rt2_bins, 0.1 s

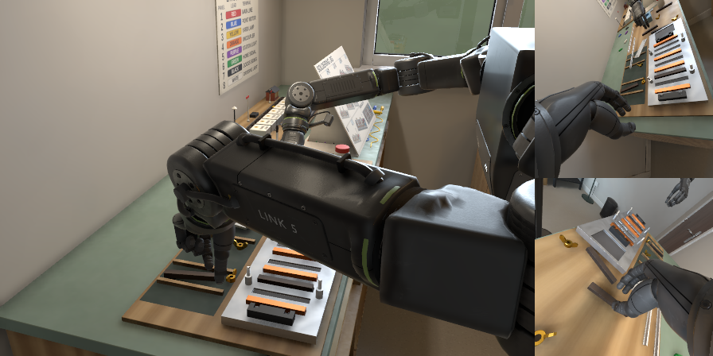R 488 -250 51, 0 1 -100, -4 100 1, 20, tips 12 23 104, 20 56 105, 5 56 105, -8 34 56, -18 33 50. L 452 303 173, 0 0 -100, -57 82 0, 19, tips 13 -24 104, 20 -55 105, 6 -55 105, -8 -33 55, -18 -33 50. Base. Camera 248 750 514, 27 -87 -41, -96 -30 0

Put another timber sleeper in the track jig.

0 128 128 128 128 128 128 191 128 128 128 128 128 128 128 128 128 128 128 128 128 128 128 128 128 128 128 128 128 197 128 128 128 128 128 128 128 128 128 128 128 128 128 128 128 128 128 128
